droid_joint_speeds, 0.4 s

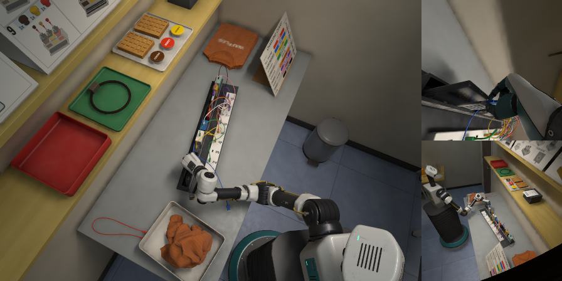R joints 19 29 99 -25 -87 21, 463 -531 139, -16 -57 -81, 79 -56 23, 0, tips 14 36 124, 16 58 125, 7 44 67, -10 41 60, -21 41 53. Torso joints 336. Base. Camera 440 -23 1352, -6 -45 -89, -100 9 2

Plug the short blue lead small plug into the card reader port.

[0.00, 0.00, 0.00, 0.00, 0.00, 0.00, 0.85, 0.000, -0.008, 0.000, 0.000, 0.009, 0.000, 0.000, -0.002, 0.007, 0.000, 0.000, 0.012, -0.001, -0.001, 0.007, 0.000, 0.000, 0.000, 0.000]
